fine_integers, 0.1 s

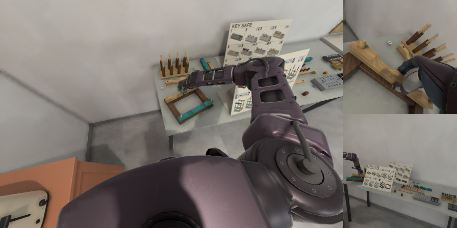R 550 -194 43, -8 -3 -100, 96 27 -8, 20, tips 13 23 104, 20 55 105, 5 56 105, -8 35 47, -18 35 43. Base. Camera 113 -17 643, 44 -10 -89, -23 -97 0
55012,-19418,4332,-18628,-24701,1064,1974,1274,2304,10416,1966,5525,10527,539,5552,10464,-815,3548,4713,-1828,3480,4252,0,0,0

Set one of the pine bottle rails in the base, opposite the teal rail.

54988,-19419,4333,-18629,-24703,1088,2203,1273,2100,10416,1971,5728,10527,549,5756,10461,-824,3517,4733,-1801,3483,4247,-2,-7,0
